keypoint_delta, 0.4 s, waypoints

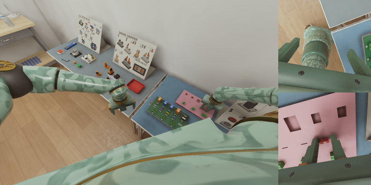R 476 673 311, 0 100 0, 76 0 -64, 29. L -91 544 246, 0 100 0, 95 0 30, 110. Base. Camera 701, 0 83 56, 100 0 0

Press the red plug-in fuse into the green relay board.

R499500500524501482480501519 L500500500
